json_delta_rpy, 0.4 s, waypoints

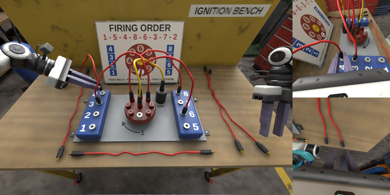R 326 -446 82, -64 -1 -77, 2 -100 0, 38. L 530 219 114, 14 -74 -66, -98 -19 0, 16. Base. Head 0 50. Camera 147 0 490, 64 0 -77, 0 -100 0

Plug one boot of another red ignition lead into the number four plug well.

{"left": {"position": {"x": -1.9, "y": 0.3, "z": -4.7}, "grip": 0.00}}
